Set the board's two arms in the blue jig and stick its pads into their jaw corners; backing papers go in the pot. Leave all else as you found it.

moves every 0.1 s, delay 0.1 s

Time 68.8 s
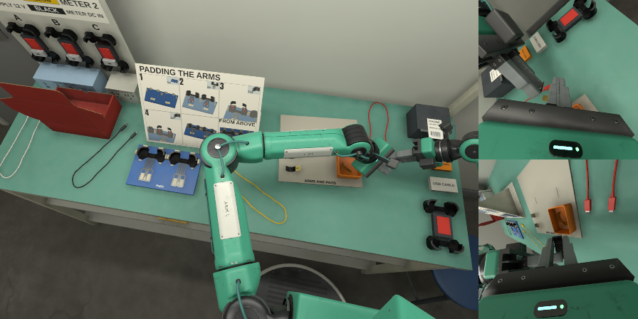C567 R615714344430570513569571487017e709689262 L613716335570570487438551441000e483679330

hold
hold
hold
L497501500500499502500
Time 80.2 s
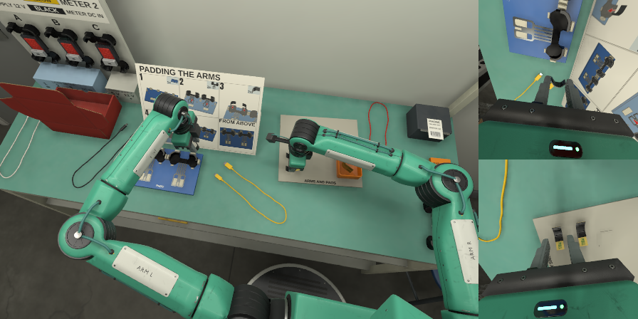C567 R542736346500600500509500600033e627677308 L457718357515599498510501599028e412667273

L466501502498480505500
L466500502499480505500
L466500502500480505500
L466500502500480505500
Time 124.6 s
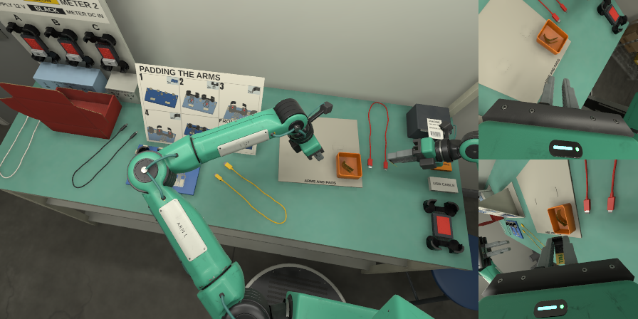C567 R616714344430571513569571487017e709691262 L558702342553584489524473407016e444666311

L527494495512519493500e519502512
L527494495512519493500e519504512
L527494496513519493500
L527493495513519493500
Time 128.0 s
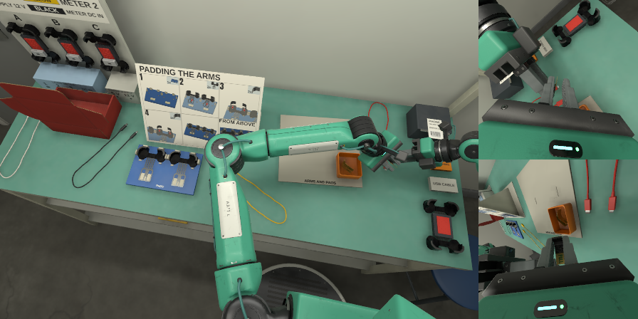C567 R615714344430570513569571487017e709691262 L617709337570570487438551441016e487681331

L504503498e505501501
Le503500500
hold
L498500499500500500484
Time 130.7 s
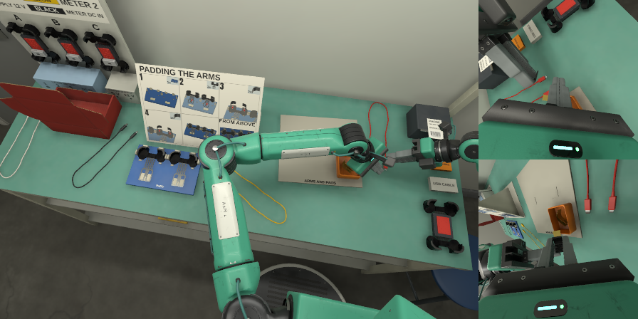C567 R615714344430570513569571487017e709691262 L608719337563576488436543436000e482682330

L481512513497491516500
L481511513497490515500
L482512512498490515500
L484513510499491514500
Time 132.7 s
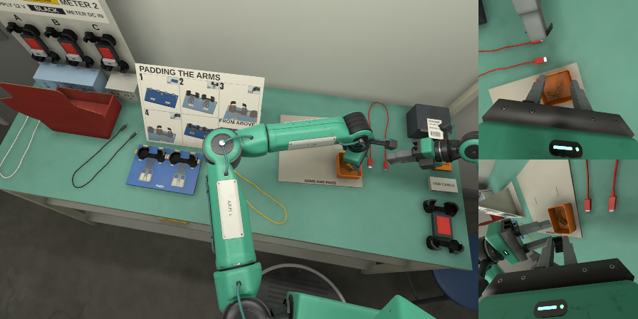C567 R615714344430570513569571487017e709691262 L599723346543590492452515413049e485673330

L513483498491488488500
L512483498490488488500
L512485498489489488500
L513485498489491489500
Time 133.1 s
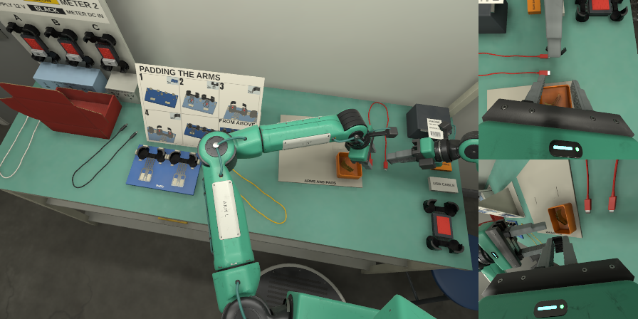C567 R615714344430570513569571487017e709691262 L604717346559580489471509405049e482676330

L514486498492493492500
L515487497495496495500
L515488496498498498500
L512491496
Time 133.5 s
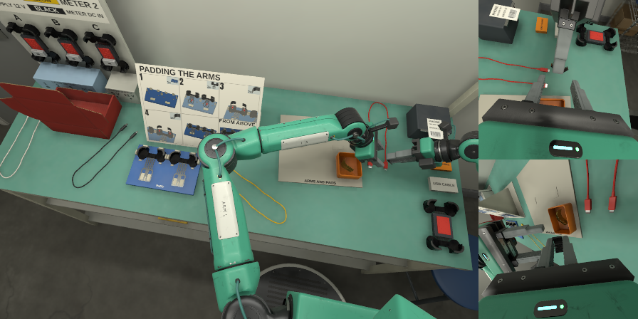C567 R615714344430570513569571487017e709691262 L610711346570571487481500402049e483679330

L507494498
hold
hold
hold
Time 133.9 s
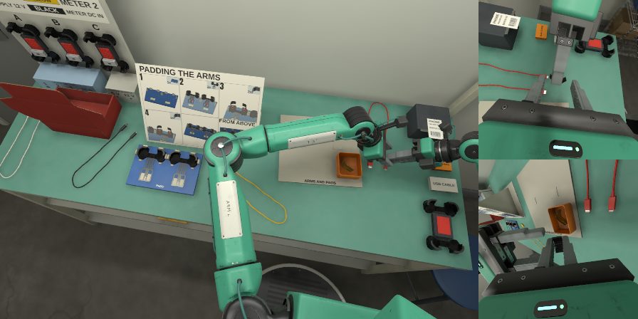C567 R615714344430570513569571487017e709691262 L614709345570570487482500402049e486678330

L501502498500501499500
L504505498501501499497
L505506498501501500500
L504505498501501500497
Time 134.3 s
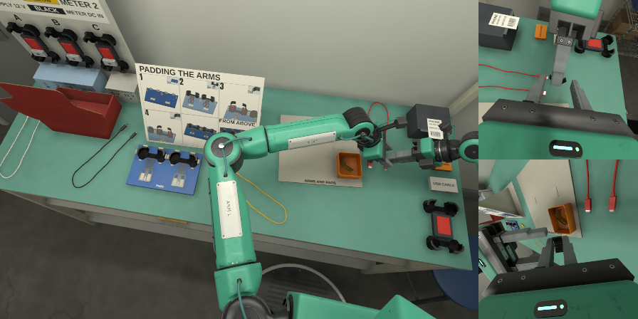C567 R615714344430570513569571487017e709691262 L615710345570570487481500402046e487679331

Le503499500
L500500499500500500500
hold
L499498499500500500497
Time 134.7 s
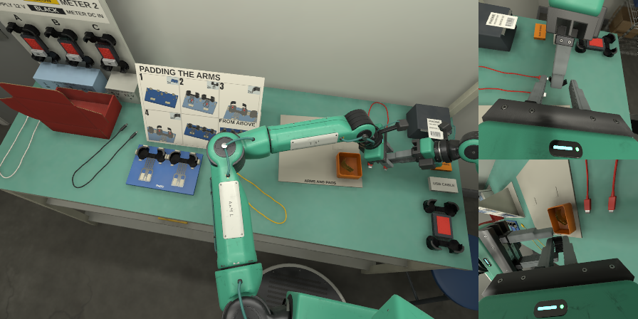C567 R615715344430570513569571487017e708692262 L616712345570570486480501402043e488679331

hold
L499499499500500500497
hold
L499499499500500500497
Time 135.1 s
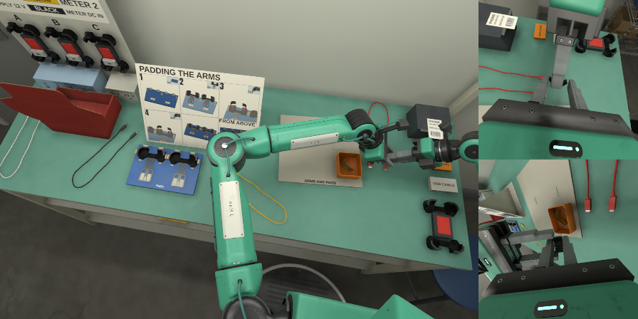C567 R615714344430570513569571487017e708692262 L616712345570570486480501402037e488678331

hold
L499499499500500500497
hold
hold
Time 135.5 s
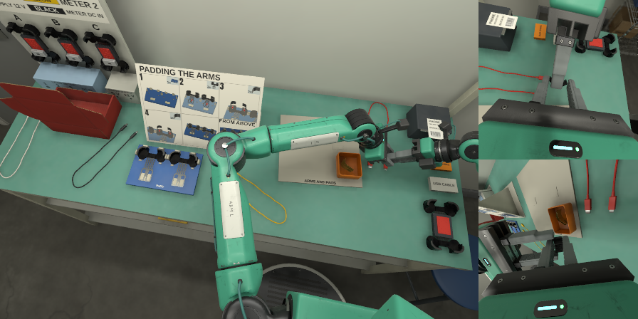C567 R615714344430570513569571487017e708692263 L616712345570570486480500402034e488678331

L499499499500500499497
hold
hold
hold
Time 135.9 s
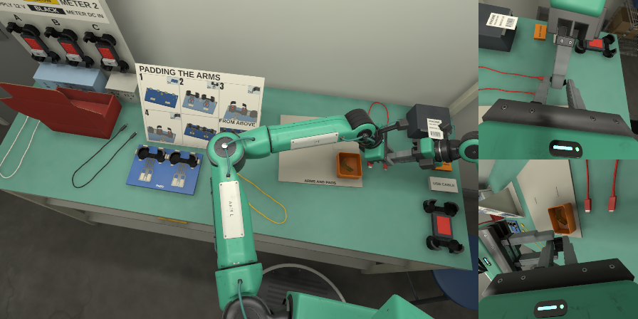C567 R615714344430570513569571487017e708692263 L616712345570570486480500402032e488679331

R499499499500500500511
hold
hold
L499499499500500500497
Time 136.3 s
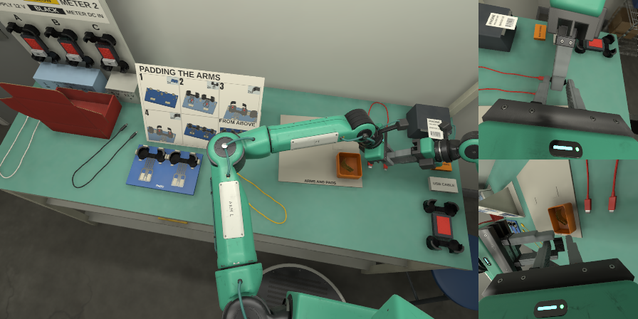C567 R615714344430570513569571487028e708692263 L616712345570570486480500402031e488679331

R501497499 L496501500
R505493498 L492504501
R510487496 L485504502501500501500
R516481495 L478499503502501502500
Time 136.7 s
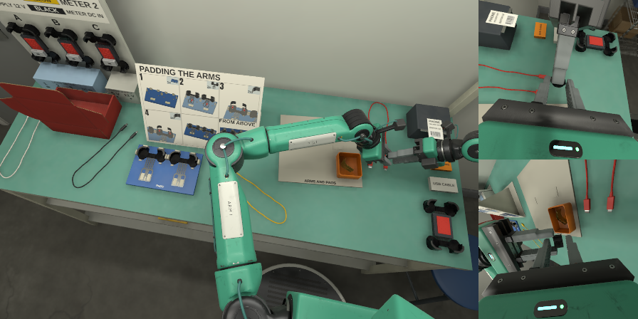C567 R617713343430571513569571487028e709692262 L615713345570570486480500402030e487679331

R518477495 L467494505504503503497
R518475495 L456492505505504505500
R517473495500500500531 L448494505505505506500
R516470495 L444499505505505506500
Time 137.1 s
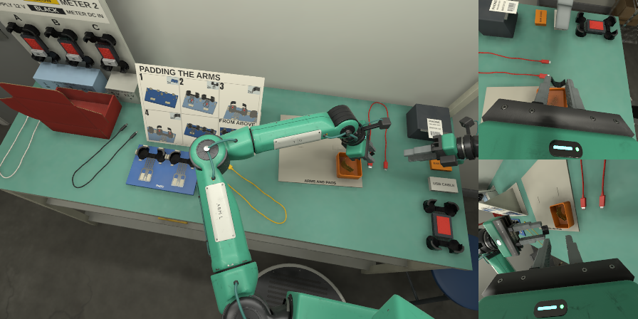C567 R625703342430570513569571487028e711689258 L599711347565575488476505403028e477678328

R514474496 L443502504506505506500e462497487
R510480497 L443503504506506506500e462496485
R505488497 L444503504505506506500e464497484
L443503504505506507500
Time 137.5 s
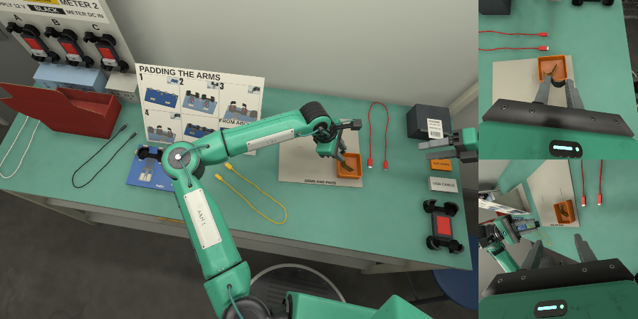C567 R630694341430570513569571487059e713685256 L576712349558581489468510406028e460676322

L443503504505506507500
L444503504505506507500
L444503504504506507500
L443502504504506507500
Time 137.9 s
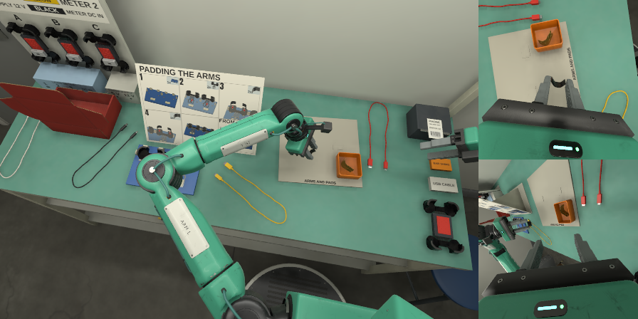C567 R631693341430570513569571487059e713685256 L552714350549587491459513410028e445676314

R500499499 L443502504505506507500e472500478
L444502504505506507500e473498477
L444502504504507507500e476500478
L444503504503507507500e479501479
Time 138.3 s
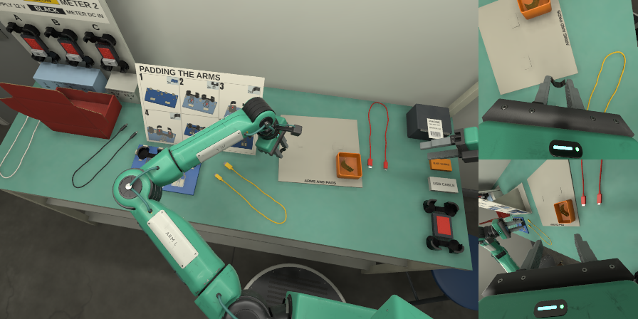C567 R631693341430570513569571487059e713685256 L528715351539592493450515415028e433676304

Re499498502 L444503505503506507500e479502478
L444502505504506507500e480503478
L444501504504507507500e482501478
L444502503503507507500
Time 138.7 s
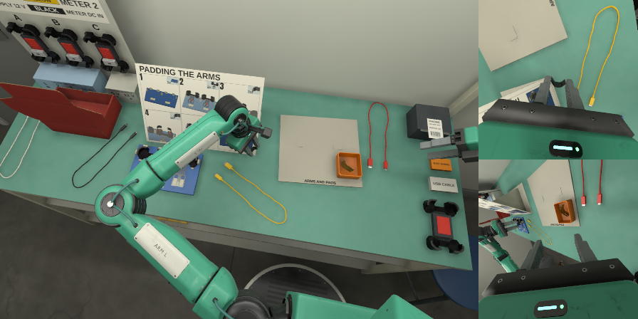C567 R631693341430571513569571487059e713684256 L505716353530595494441514421028e423677293

L444502504503506507500
L445501505503506507500
L444502504503507507500
L444502504503507507500
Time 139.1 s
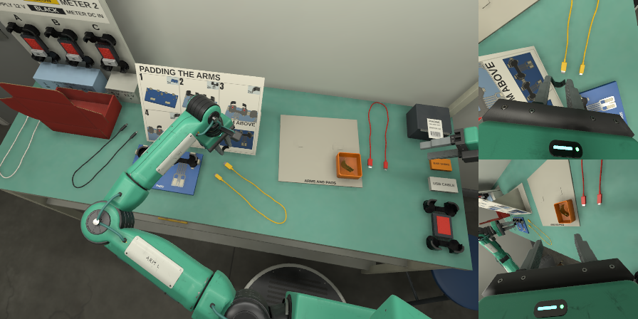C567 R631693341430571513569571487059e713685256 L481718354520598496432511427028e416678283

L444502504503506507500e490501483
L445501504503506507500e492499485
L445501504503507508500
L444502504502507508500
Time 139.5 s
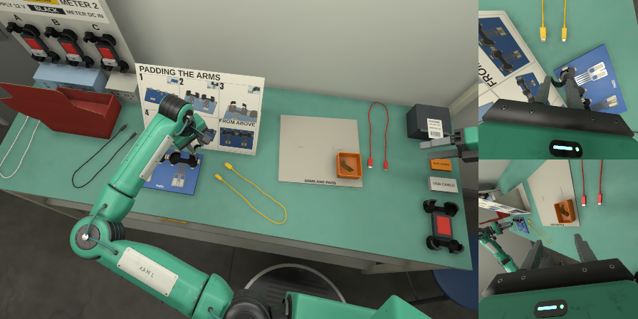C567 R631693341430571513569571487059e713684256 L457719355510599498425506434028e412679275

L450506504502506507500
L460513503501505506500
L474517501501503504500
L488516500
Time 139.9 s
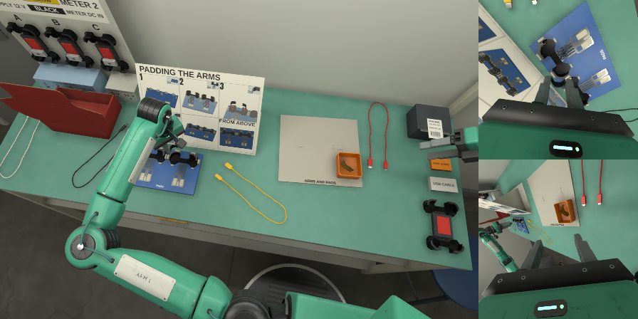C567 R630693341430571513569571487059e713684256 L437723357501600499419500441028e409681270

L498511500
hold
L501500499
hold
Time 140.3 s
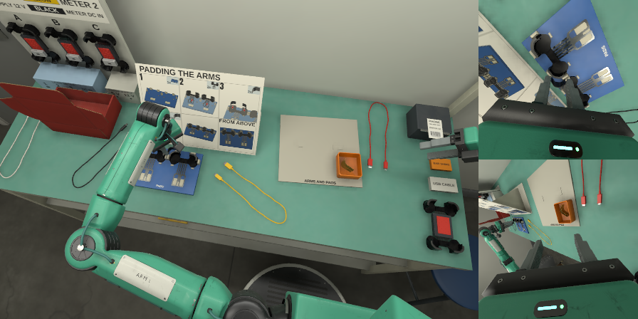C567 R630693341430571513569571487059e713684256 L435727357500600500419500441028e409682269

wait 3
R502499499 L502499499
hold
L502498499
hold
hold
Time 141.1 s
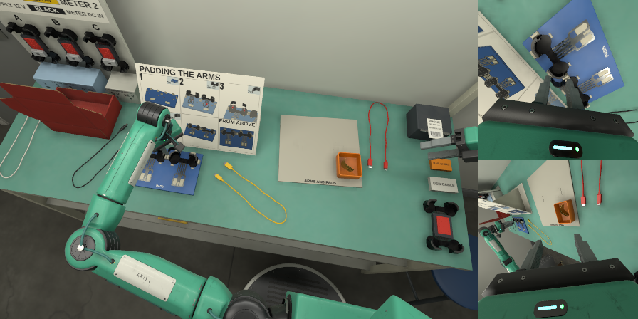C567 R631693341430571513569571487059e713684256 L436727357500600500419500441028e409682269

L501504498
L501510498500499500500
L501515498500498500500
L501517499
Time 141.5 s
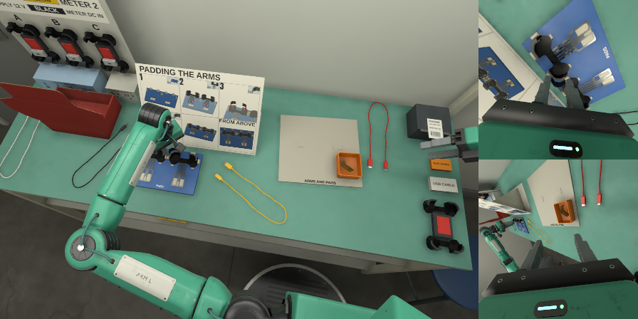C567 R631693341430571513569571487059e713684256 L436729357500600500419500441028e409682268

L500516499500499500500
L500514500
L500510500
L500507500501500500511
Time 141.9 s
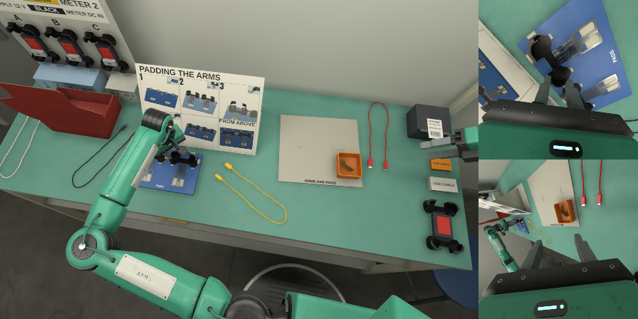C567 R631693341430571513569571487059e713684256 L436736357500600500421500439028e409683268

hold
L500500499
hold
hold
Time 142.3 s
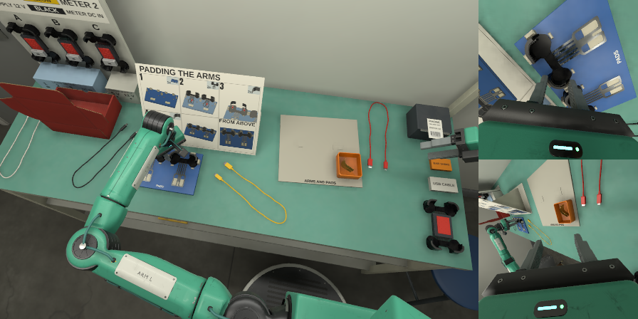C567 R631693341430571513569571487059e713684256 L436739357500600500421500439039e409683268

hold
L502496499
L505493500499501501500
L512494503
L517498505500501500500
L514505504500501500500
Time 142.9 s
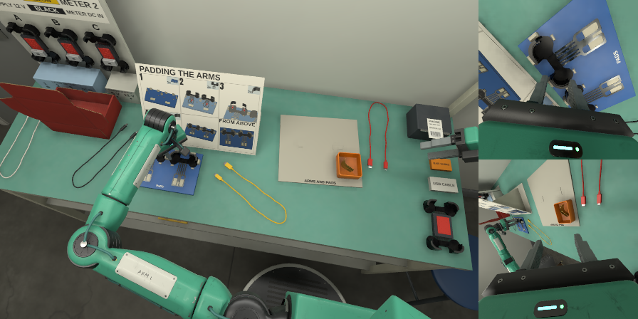C567 R631693341430571513569571487059e713684256 L438737358499600499420499440039e409683270

L507511502
L502513500e503499504
L501510499e501499503
L499505500e501500503
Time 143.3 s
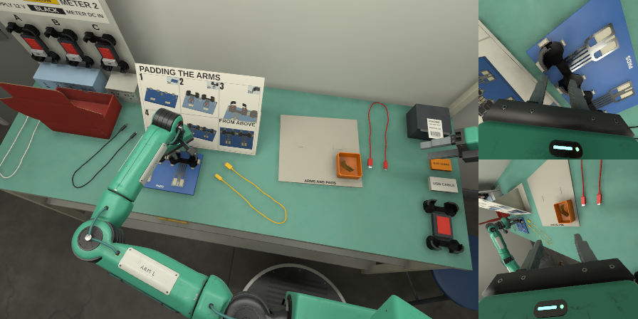C567 R631693341430571513569571487059e713684256 L442741360499600499420499441039e410683273

L498502502e502501504
L498499503e502500504
Le502500504
hold
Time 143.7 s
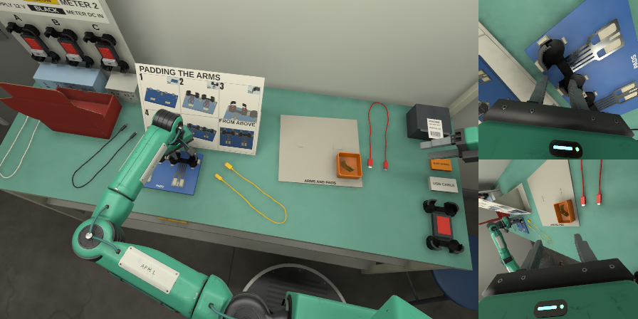C567 R631693341430571513569571487059e713684256 L441743361500600499419499441039e411683273

hold
L501498498
L502498496
L501499498
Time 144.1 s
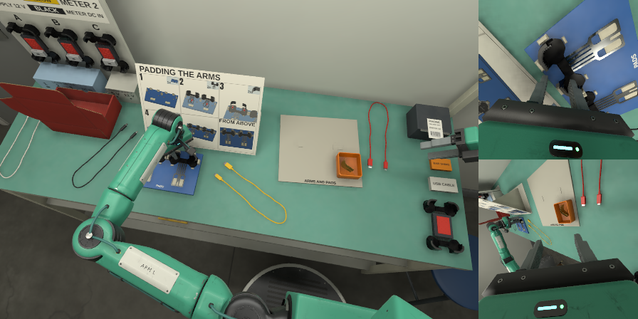C567 R631693341430571513569571487059e713684256 L441743361500600499419499441039e411683273

L498499502
hold
hold
L502499498
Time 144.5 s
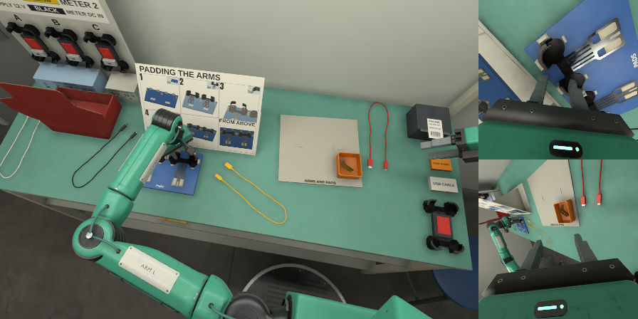C567 R631693341430571513569571487059e713684256 L441743361500600499420499441039e411683273

L503499496
L500499499
L497499502
L498499503
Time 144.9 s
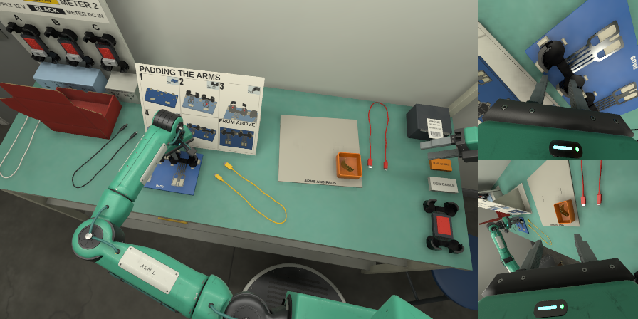C567 R631693341430571513569571487059e713684256 L441743360499600499420499441039e411683273

hold
L501499498
L503499496
L501499498
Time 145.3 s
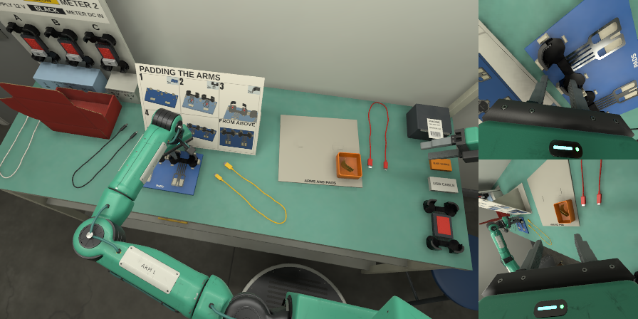C567 R631693341430571513569571487059e713684256 L441743361500600499420499440039e411683274

L497498503
hold
hold
hold
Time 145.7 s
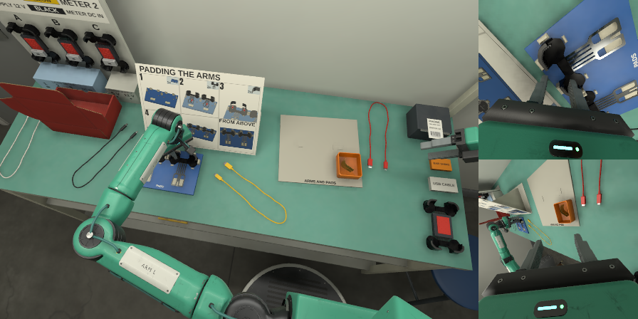C567 R631693341430571513569571487059e713684256 L441743361500600499420499441039e411683274

L501499498
L503497495
L503490494
L501481495
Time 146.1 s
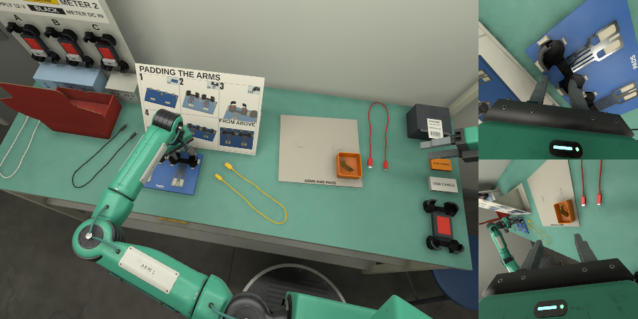C567 R631693341430571513569571487059e713684256 L441742360500600499420499441039e411683273

L495476494
L489476492
L488482492
L491489494
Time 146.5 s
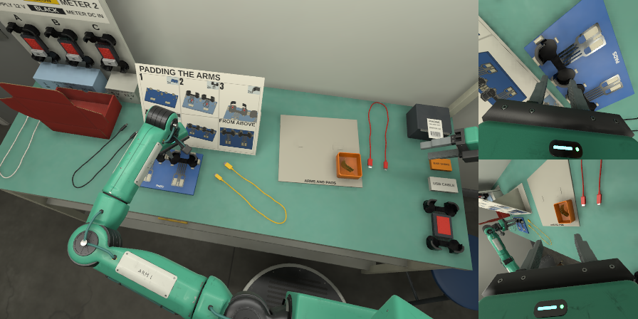C567 R631693341430571513569571487059e713684256 L438733357499600499420499441039e409682270

L495495496
hold
hold
hold
L501493499500500500531
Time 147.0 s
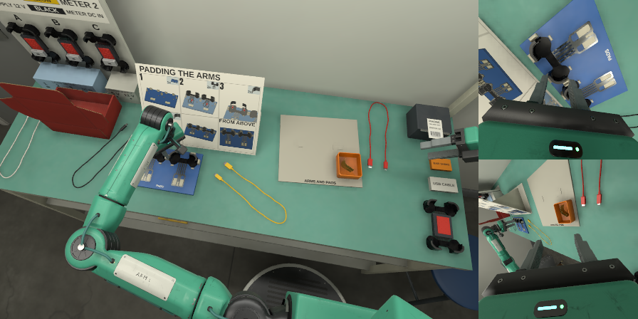C567 R631693341430571513569571487059e713684256 L437732356500600499419499441039e409682268

L500485499
L500473496
L499464491
L497459481
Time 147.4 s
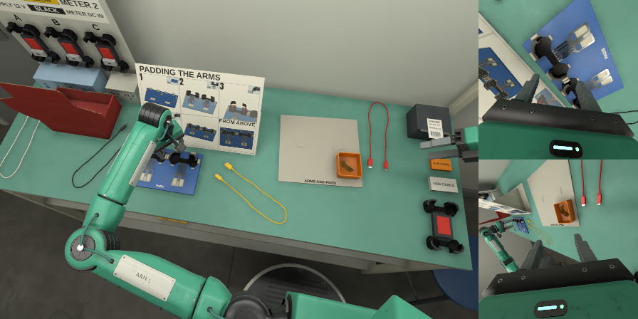C567 R631693341430571513569571487059e713684256 L436726356500600499419499441070e409682268

L494460473
L494464469
L494470469
L496479476
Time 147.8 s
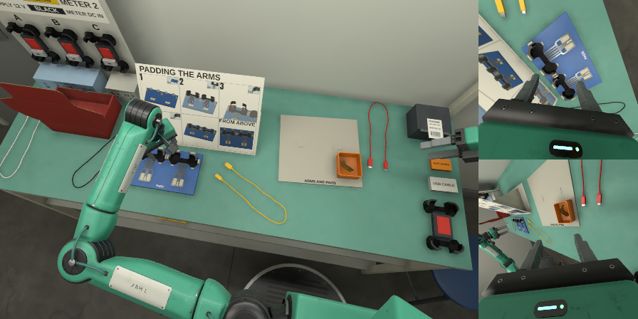C567 R631693341430571513569571487059e713684256 L435710346500600500419500441070e406681262

L498487485
L499494493
hold
hold
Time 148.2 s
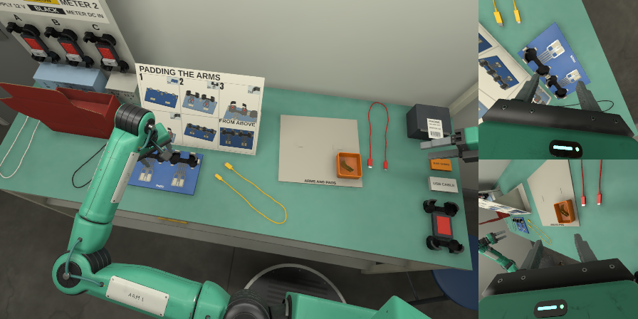C567 R631693341430571513569571487059e713684256 L433704339500600500419499441070e405681257

L501499499
hold
hold
hold
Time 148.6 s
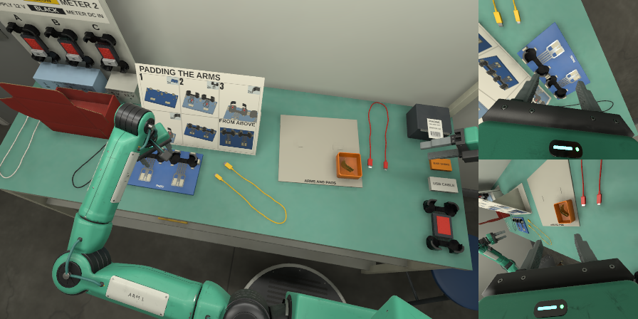C567 R631693341430571513569571487059e713684256 L433704339500600499419499441070e405681257

hold
hold
hold
hold
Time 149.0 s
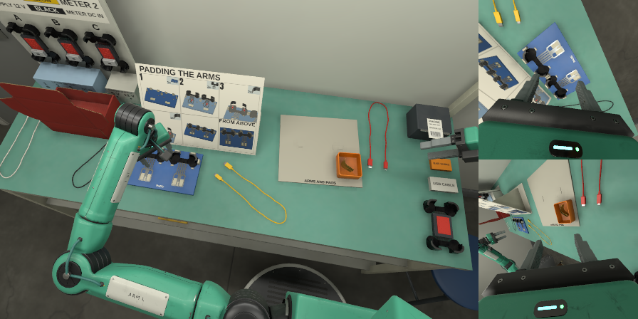C567 R631693341430571513569571487059e713684256 L433704339500600499419499441070e405681257

done
